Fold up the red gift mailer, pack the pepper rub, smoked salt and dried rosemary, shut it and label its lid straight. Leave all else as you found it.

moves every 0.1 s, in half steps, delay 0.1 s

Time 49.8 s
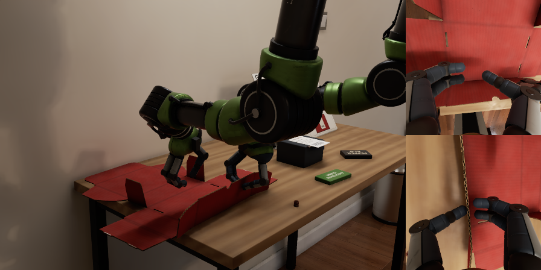C517 R522618528458590491426472562009t500481630i512507631m488507631e604544500 L489608514504598521568482571028t500523630i512478630m488478631e530544424

Rt500505500i500498500m500498500 L567502371525498488500
Rt500504497i500495498m500495498 L565526381523498489500
Rt500509494i500491495m500492496 L538552403
Rt500515488i500487491m500488492 L510566429
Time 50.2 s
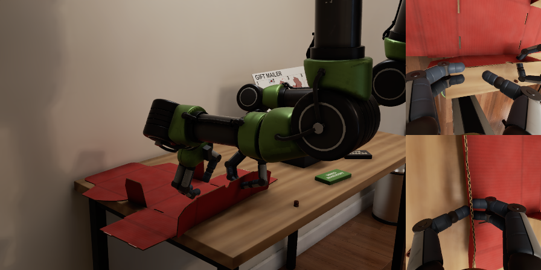C517 R522618528458590491426472562000t500486628i512504630m488504630e604544500 L498606492510593536566467568028t500523630i512478630m488478631e547544408

L494554458503500499500
Rt500515490i500487492m500489493
Rt500514491
hold
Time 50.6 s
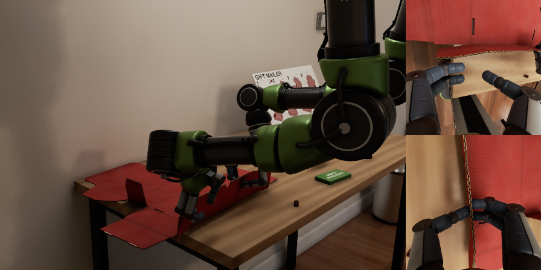C517 R522618528458590491426472562000t500488626i512503628m488502628e604544501 L499615483512591540565463566028t500523630i512478630m488478631e551543407

hold
hold
hold
R503498499 L500500500
